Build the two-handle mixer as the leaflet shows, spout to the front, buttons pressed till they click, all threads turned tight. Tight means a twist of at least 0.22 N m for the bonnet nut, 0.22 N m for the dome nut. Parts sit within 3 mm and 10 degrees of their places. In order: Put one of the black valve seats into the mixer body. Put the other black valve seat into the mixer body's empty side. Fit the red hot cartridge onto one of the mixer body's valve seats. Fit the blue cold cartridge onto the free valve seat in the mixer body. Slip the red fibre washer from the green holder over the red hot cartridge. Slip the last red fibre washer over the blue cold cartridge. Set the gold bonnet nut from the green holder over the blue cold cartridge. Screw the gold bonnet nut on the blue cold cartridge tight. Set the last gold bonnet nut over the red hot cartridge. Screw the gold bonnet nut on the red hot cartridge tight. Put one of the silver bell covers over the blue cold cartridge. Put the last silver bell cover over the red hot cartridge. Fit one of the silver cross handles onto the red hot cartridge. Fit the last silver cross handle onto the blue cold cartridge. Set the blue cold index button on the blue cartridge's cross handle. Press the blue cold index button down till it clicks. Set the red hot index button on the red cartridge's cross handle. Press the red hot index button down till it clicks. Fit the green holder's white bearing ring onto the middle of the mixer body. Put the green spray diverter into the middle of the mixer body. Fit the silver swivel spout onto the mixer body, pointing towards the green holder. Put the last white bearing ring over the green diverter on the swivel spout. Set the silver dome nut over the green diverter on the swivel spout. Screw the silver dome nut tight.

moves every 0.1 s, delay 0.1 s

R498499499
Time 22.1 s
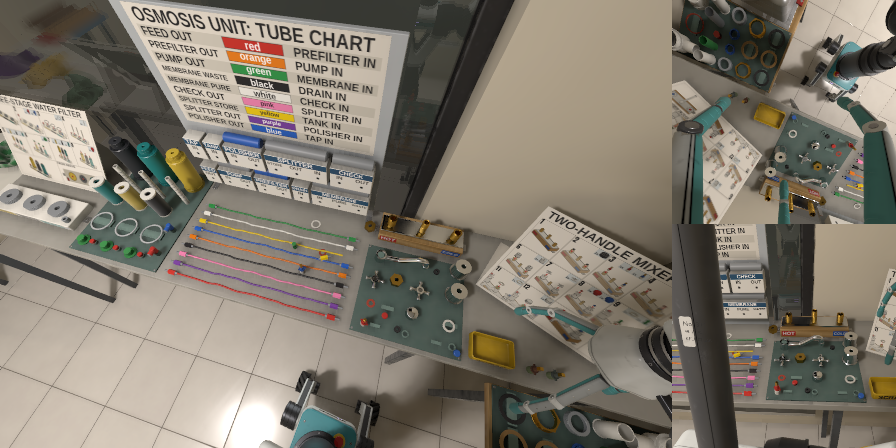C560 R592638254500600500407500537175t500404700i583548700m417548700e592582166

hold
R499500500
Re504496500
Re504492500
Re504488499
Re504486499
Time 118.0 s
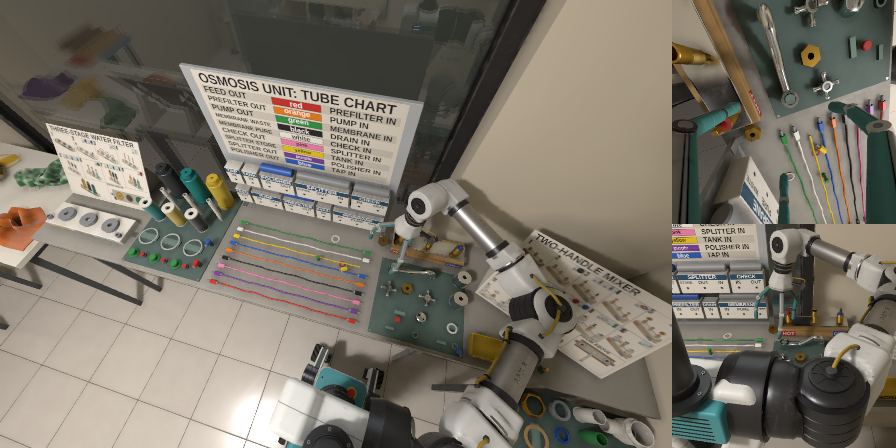C560 R544721350483598497412483456139t500426699i566538700m434538700e612660283

R461508494500497501500t500512500i490494500m510494500
R460508493t500512500i490494500m510494500
R460509494500497501500t500512500i490494500m510494500
R460509493t500512500i490494500m510494500
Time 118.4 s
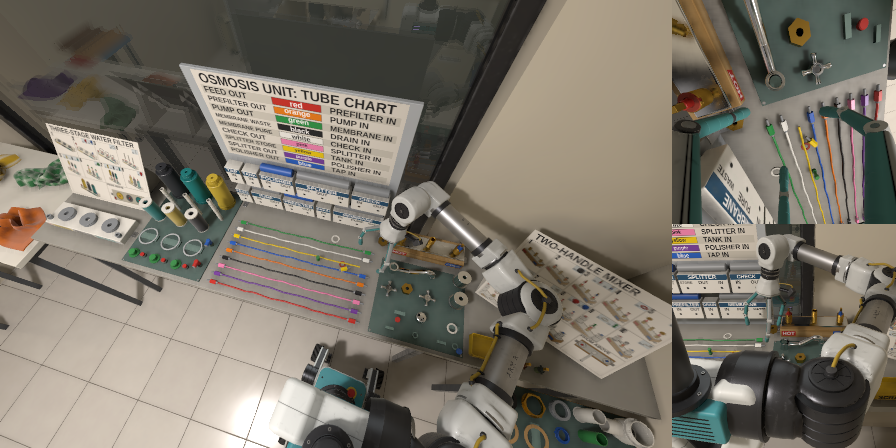C560 R533724348482598497413482454112t500439699i555531700m445532700e607662287

R460509494500497501500t500512500i490494500m510494500
R461509494500497501500t500512500i489494500m510494500
R461510494500497501500t500512500i489494500m510494500
R461510494500497501500t500512500i489494500m510494500
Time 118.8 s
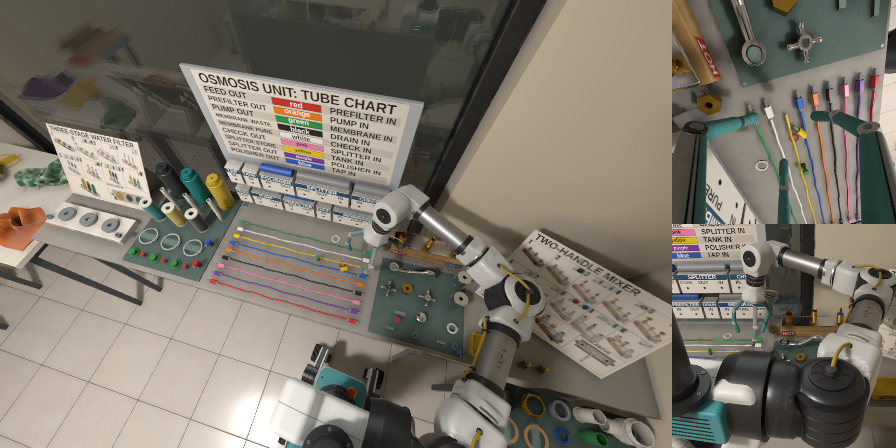C560 R519728346481598496415481450078t500457699i540523700m459523700e601664292

R461511494t500512500i490494500m511494500
R462512494501497501500t500512500i490494500m511494500
R465513494t500505500i490494500m511494500
R469513494500497501500t500505500i495498500m505497500
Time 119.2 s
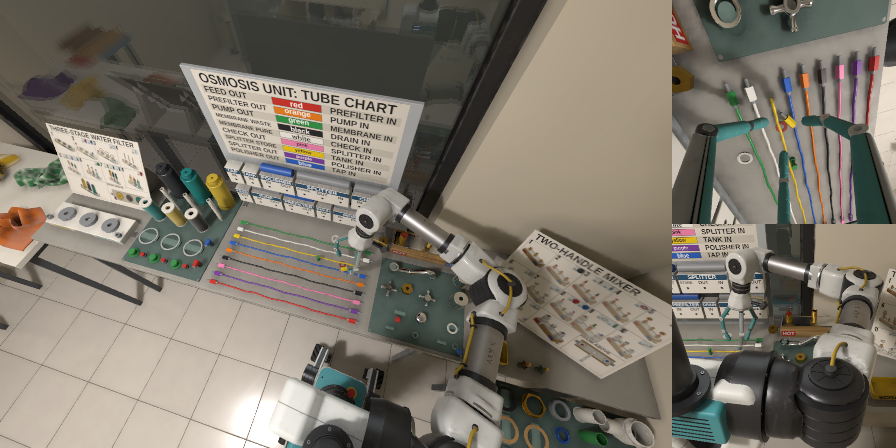C560 R507732344480598496417481448049t500471699i528516700m472516700e594666296

R476513496i495498500m505497500
R482513497500498501500t500504499i496498499m504498499
R489512498t500510497i488493496m513493496
R494509498t500500501i499499500m501500500
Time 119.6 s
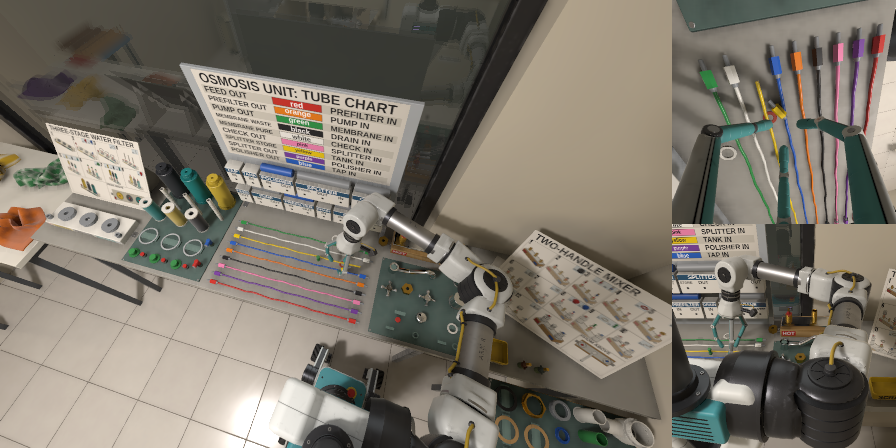C560 R501736343480598495418480446039t500475699i522513699m477513699e590669298

R497506499t500497501
hold
hold
hold
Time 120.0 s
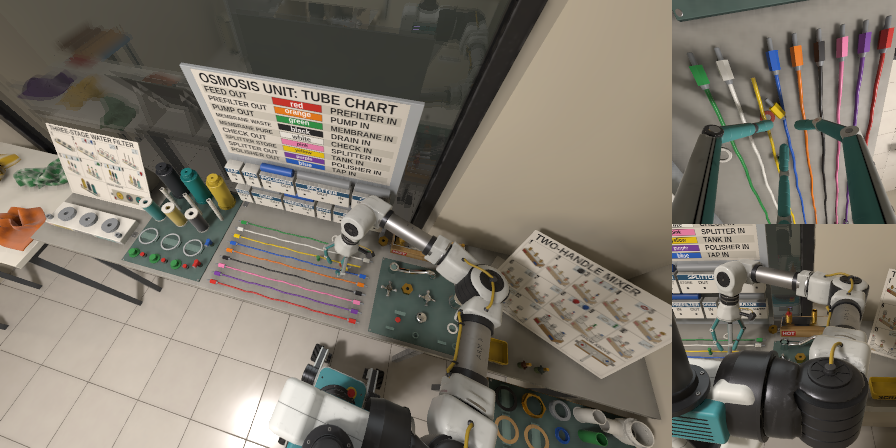C560 R500738343479598495418480446039t500474699i522513699m478513700e590670298

hold
R499500499
R499502499
R500504499
R500505500
R500506500
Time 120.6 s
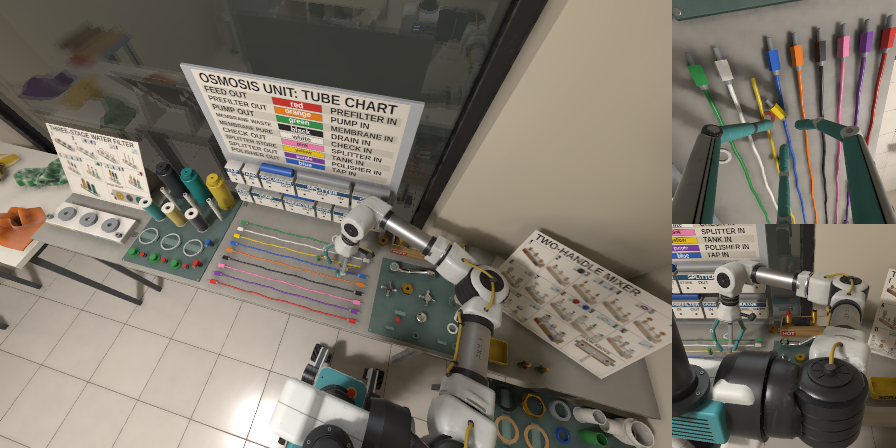C560 R501739343479598495418480446039t500473699i522513699m478513700e590671298

R499506500
R499506500
R499504499
R499503499
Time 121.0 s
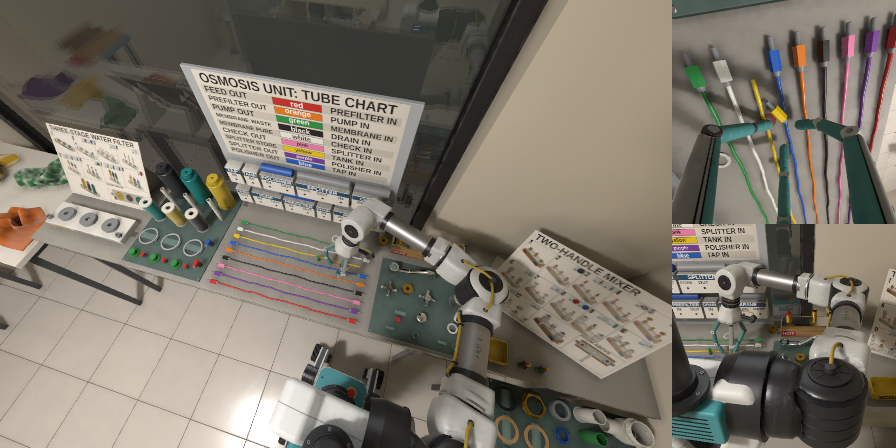C560 R501741343479598495418480446039t500473699i522513699m478513700e590672298

R499503499
R499503499
R499503499
R499502499
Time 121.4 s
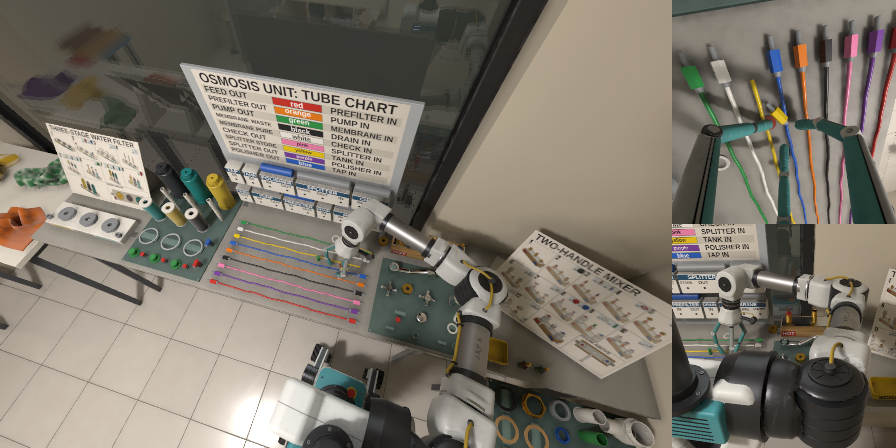C560 R501742343479598495418480446039t500474699i522513699m478513700e590672298

R498503499
R499499499
Rt500499501
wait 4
R493500500
R487500500
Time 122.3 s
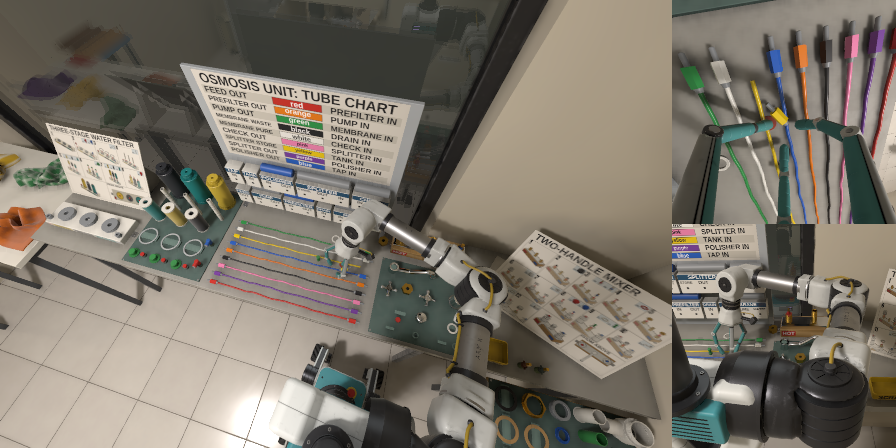C560 R501742343479598495418480446039t500474700i522513699m478513700e590672298

R482500500
R480500500
R481500500t500499500
R483501500
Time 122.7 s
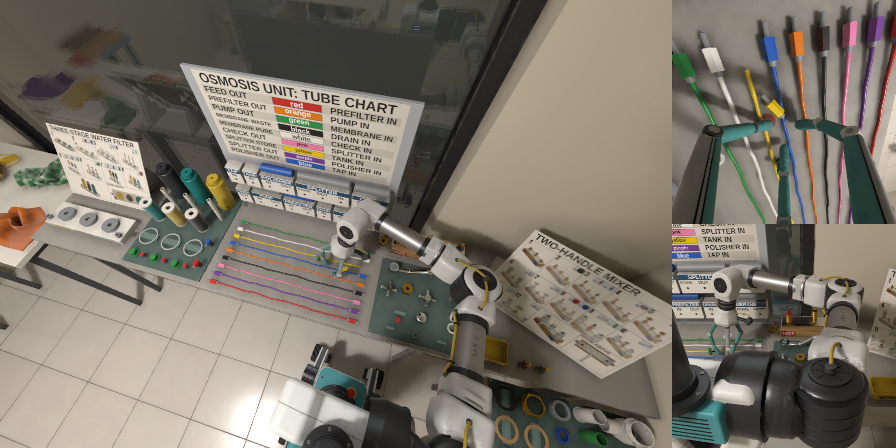C560 R495742344479598495418480446039t500474700i522513699m478513700e585672300

R488501500
hold
hold
hold
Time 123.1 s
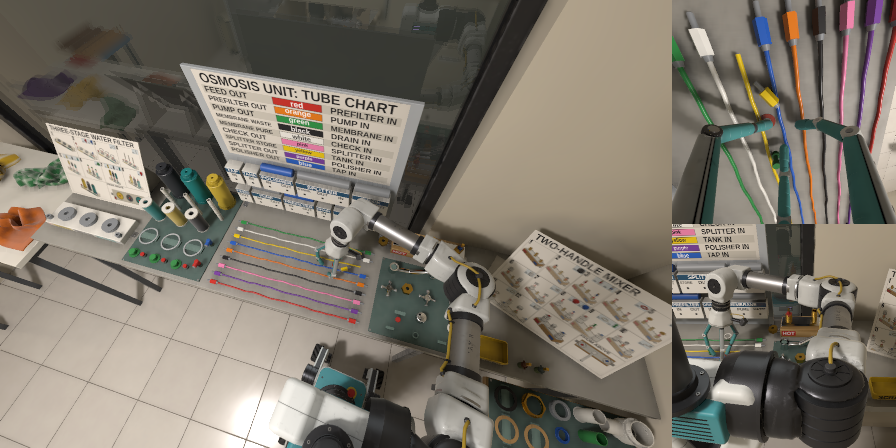C560 R492742344480598495418480446039t500473699i522513699m478513700e583672301

R499500499500500500500
hold
R499497499
R499492500500501499500
R499489501500504498500t500500501
R499489502500508497500
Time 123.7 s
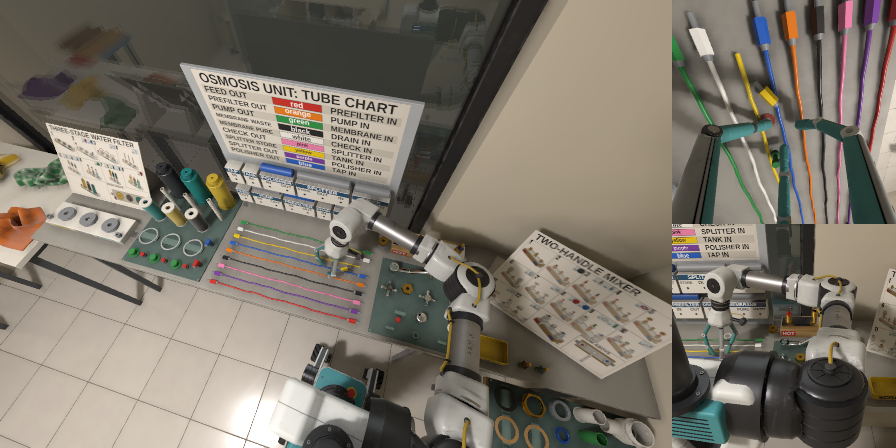C560 R493740344481598496417481448040t500473700i522513699m478513700e583671301

R500491504500513495500t500501500
R500492507500518493500
R501493508500521491500
R500493509500522491500
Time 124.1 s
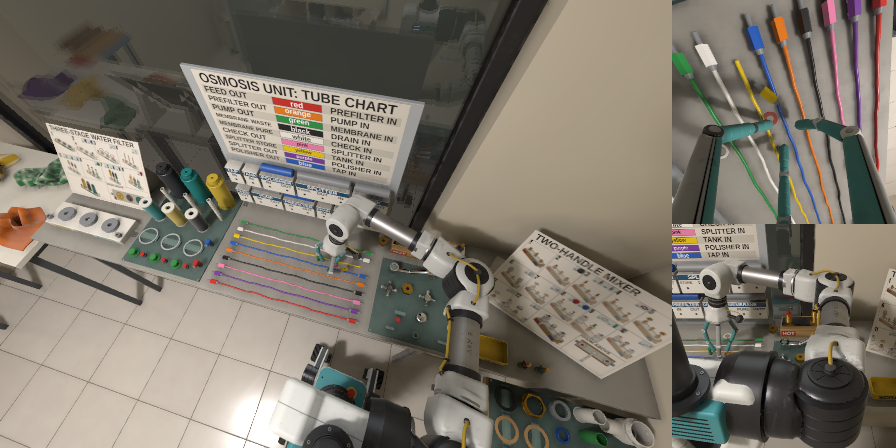C560 R494738346488599498407488465039t500474700i522513699m478513700e580667303

R501495508500519492500
R500496505500515494500
R500498503500510495500
hold
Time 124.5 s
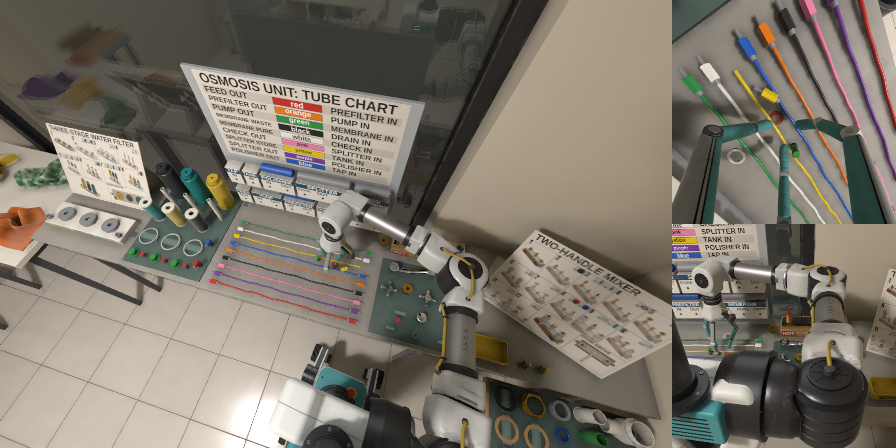C560 R495737348494600500402494480039t500474700i522513699m478513700e577664305

hold
hold
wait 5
Rt500496501i504502501m496502501
Rt500479504i518510504m482510504
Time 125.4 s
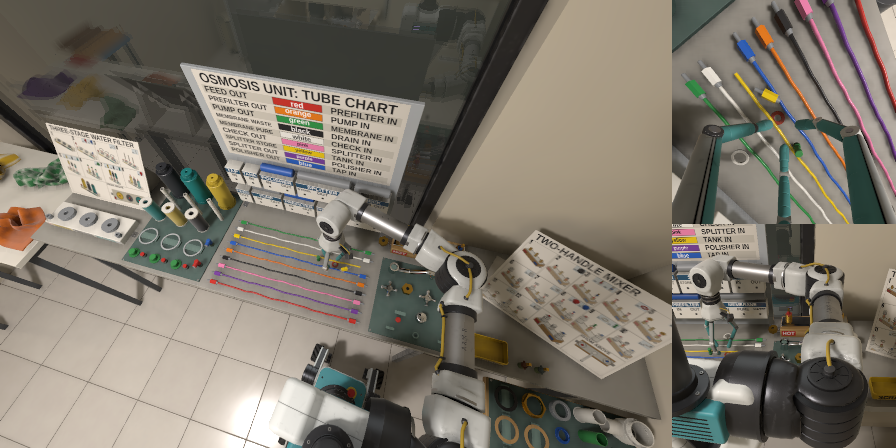C560 R495737348495600500402495482041t500473700i523513700m477514700e576664305

Rt500461504i534519504m462522504
Rt500444500i550529500m455526500
Rt500458497i538522497m458524496
Rt500473495i527516495m474515495
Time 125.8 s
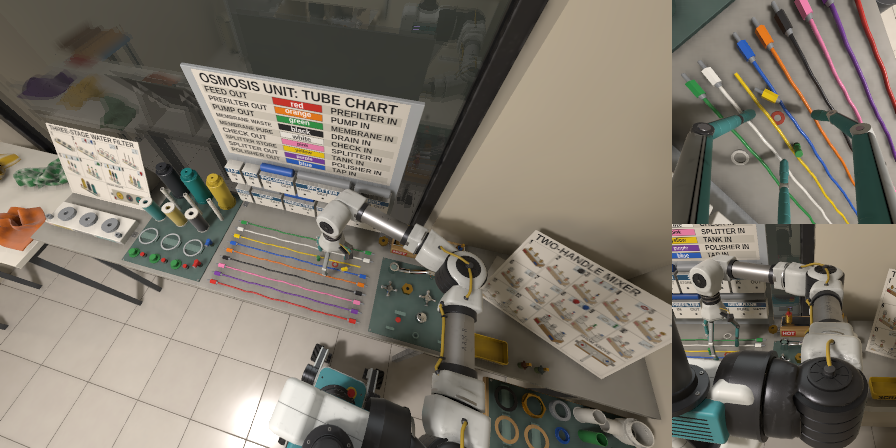C560 R495737348495600500402495482139t500423704i566538704m435538703e576664305

Rt500488497
hold
hold
R499497499t500507500i495497500m505497500
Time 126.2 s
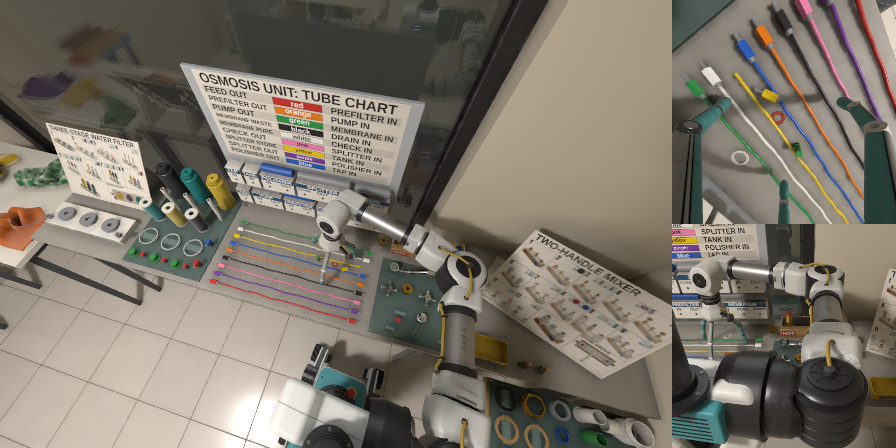C560 R495737348495600500402495482175t500404699i583548699m417548699e576664305

R499493499t500512500i490494500m510494500
R499488499t500512500i490494500m510494500
R499485499500501500500t500512500i490494500m510494500
R499483499t500512500i490494500m510494500
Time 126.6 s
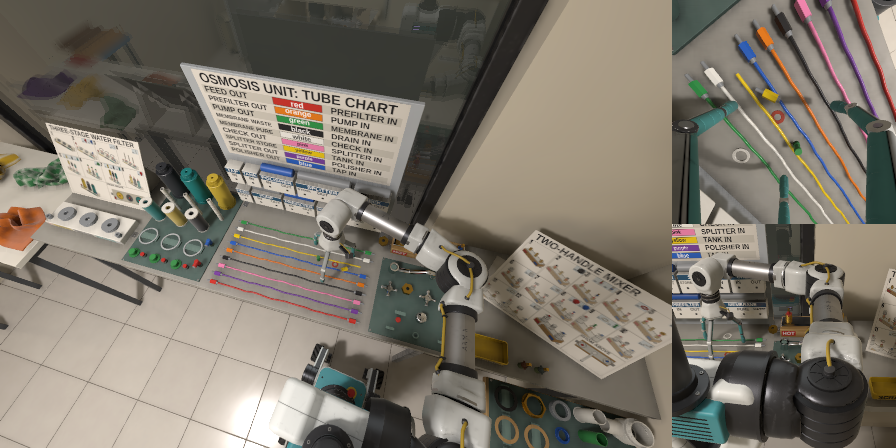C560 R495734348495600500402495482147t500421700i569540700m430540700e576662305

R499482499t500512500i490494500m510494500
R499483499500501499500t500512500i490494500m510494500
R500485499500502499500t500512500i490494500m510494500
R500490499500502499500t500512500i490494500m510494500
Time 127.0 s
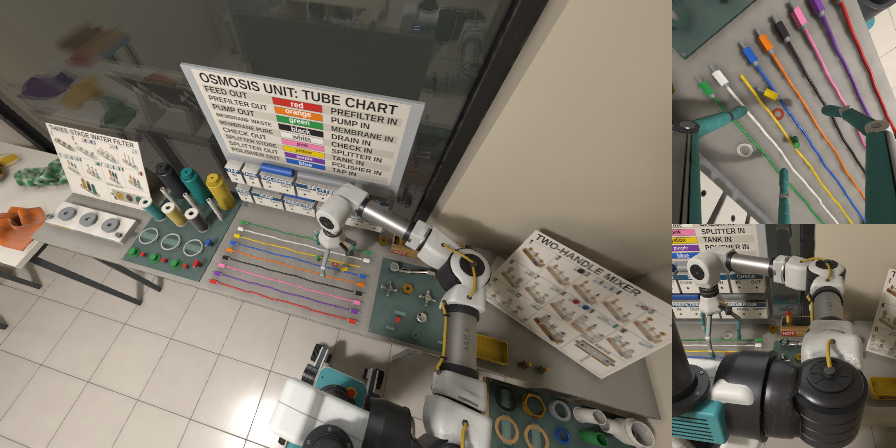C560 R495729348496600500401496483120t500435700i558533700m442534700e576659305

R501494499500502499500t500512500i490494500m510494500
R502500498500503499500t500512500i490494500m510494500
R502505498500503499500t500512500i490494500m510494500
R502511498500503498500t500512498i489494500m510494500
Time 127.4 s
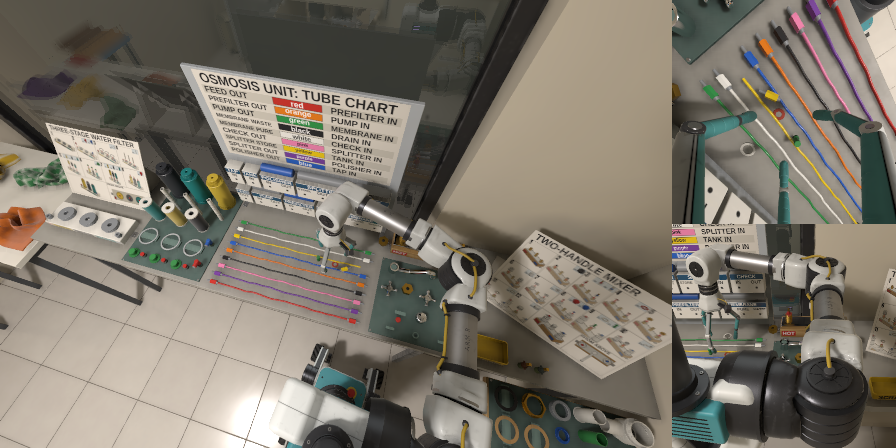C560 R496728348496600500401496486090t500450700i545526699m454526699e577659305

R502516499500503498500t500512487i489494495m510494496
R502520498500504498500t500512477i489494484m511494486
R503523498500504499500t500512472i490494474m510494477
R502524498500503499500t500511481i491495474m510494473
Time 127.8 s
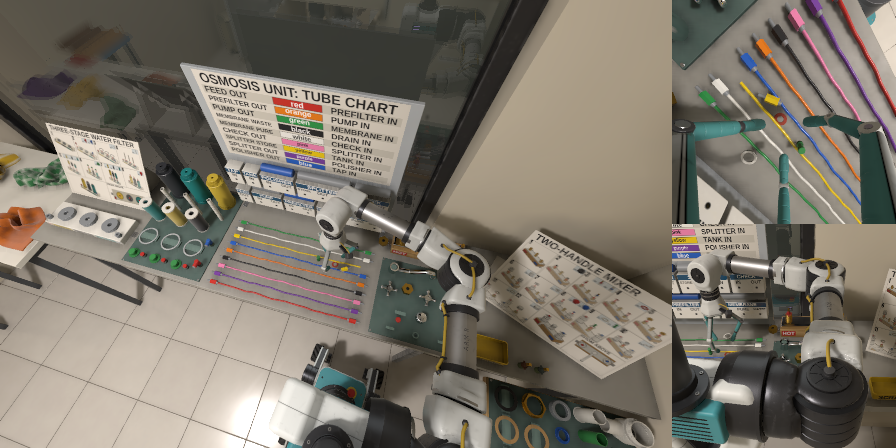C560 R497734347498600500400498490055t500468677i529517684m470517686e577661305

R502523498500503499500t500509491i492495484m509495482
R501520499t500502498i498499493m507496491
R501517499500503499500t500502500i498499499m501499498
R501514499t500501499i498499499m501499499
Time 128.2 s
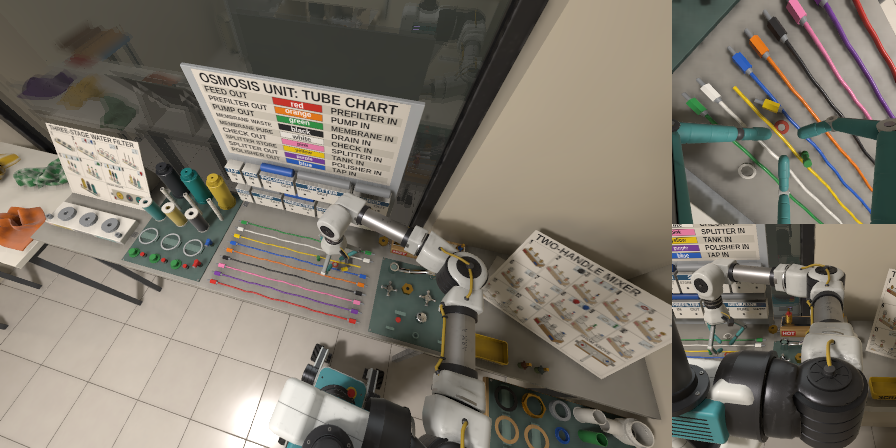C560 R498742347499600500400499494038t500475668i523513667m478512667e577665305

R500511499t500506497i493496497m505497497
R499509499t500501500i499500500m501500500
R499506499t500504499i496498499m505498499
Rt500498502i502501502m499501502
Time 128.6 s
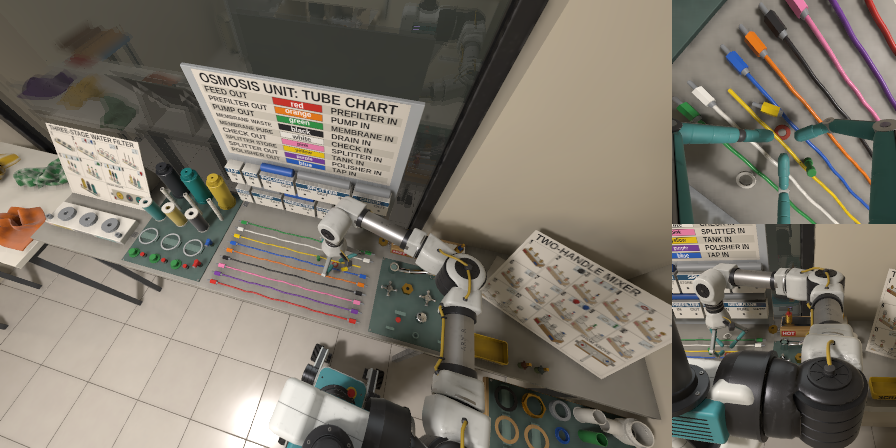C560 R498745347499600500400499494032t500478667i520512666m481511667e577667305

Ri501500501
hold
hold
R500508500500500499500
R501516500
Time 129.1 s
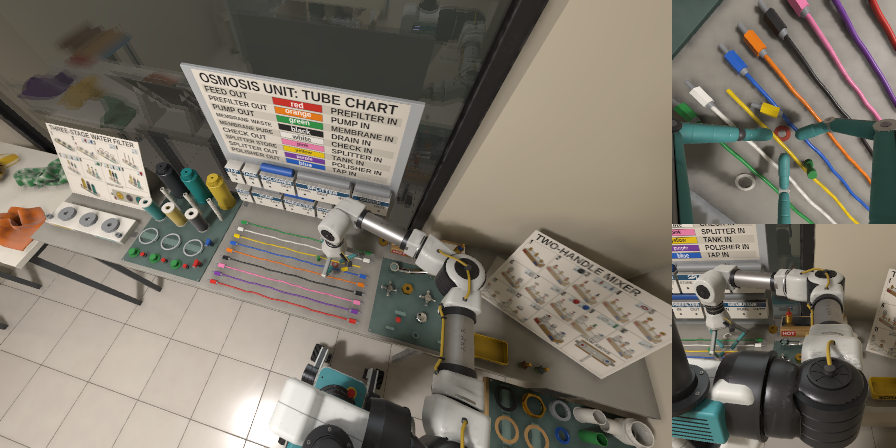C560 R498746347499600500400499494033t500477668i520511667m480511668e577667305

R501519500
R500516500
R499509500
hold
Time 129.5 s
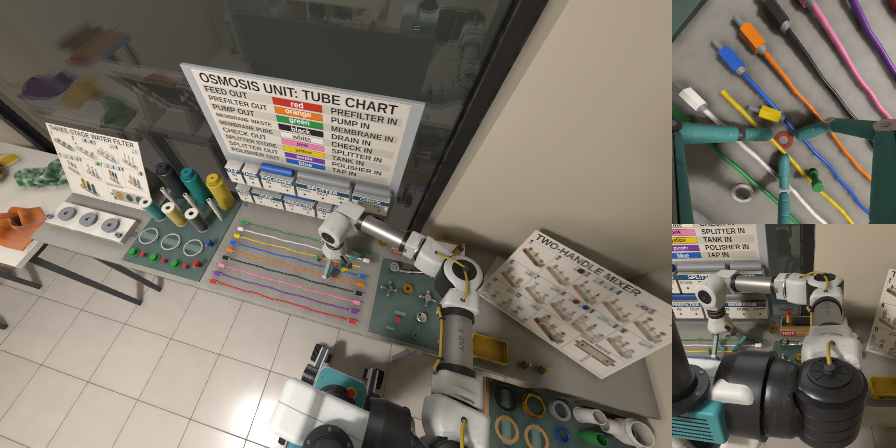C560 R499751347500600500400500495033t500477667i520511667m480511668e576670304

hold
R498502499
Rt500502500i498499500m503498500
Rt500504501i496498500m504497500
Ri496498500m504497500
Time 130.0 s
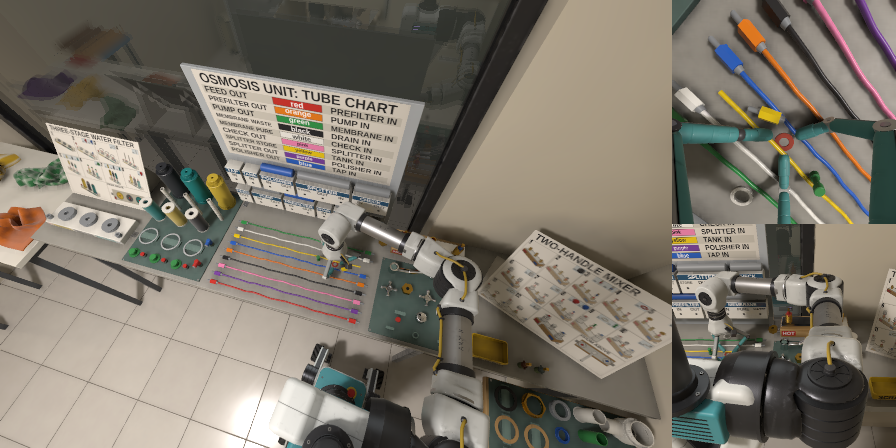C560 R499752347500600500400500495027t500480667i518510667m483509667e576670305

Rt500504501i496498500m504498500
Rt500504501i496498500m504498500
Rt500504501i496498500m504498500
Rt500504501i496498500m504498500
